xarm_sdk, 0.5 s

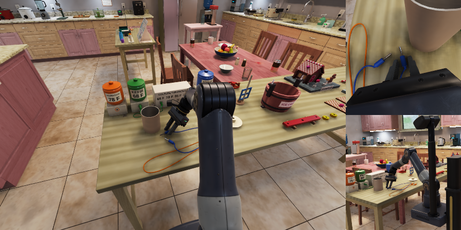R 569 20 16, -16 60 -79, 96 26 1, 27. Base. Head -14 40. Camera 24 132 588, 74 -19 -64, -24 -97 0
arm.set_servo_cartesian([569.3, 19.9, 16.5, 179.5, -38.0, 105.6])
arm.set_gripper_position(206)
base.move(0.0, 0.0, 0.0)
head.move(-14.1, 39.8)

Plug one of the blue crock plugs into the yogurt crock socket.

arm.set_servo_cartesian([568.7, 19.8, 14.7, 179.6, -38.1, 105.6])
arm.set_gripper_position(154)
base.move(-0.1, 0.0, 0.0)
head.move(-14.3, 39.8)
